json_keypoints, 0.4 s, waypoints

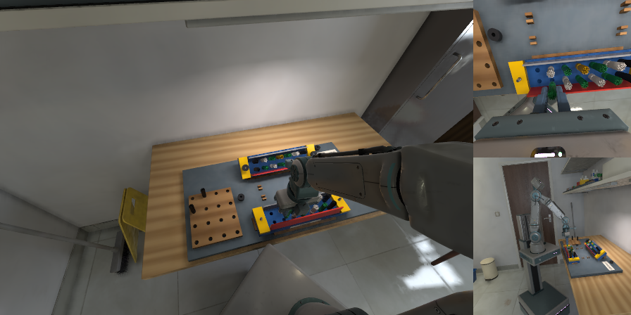R 269 219 116, 0 0 -100, 80 -60 0, 16. Base. Head 40 50. Camera -18 199 670, 49 41 -77, 64 -77 0
{"arm": {"points": [269.2, 219.8, 236.4, 254.8, 230.3, 116.3, 283.9, 208.5, 116.4]}, "base": [0.0, 0.0, 0.000], "head": [0.699, 0.877]}

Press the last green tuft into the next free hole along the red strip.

{"arm": {"points": [268.8, 220.2, 209.6, 260.7, 226.0, 89.6, 277.1, 213.8, 89.7]}}
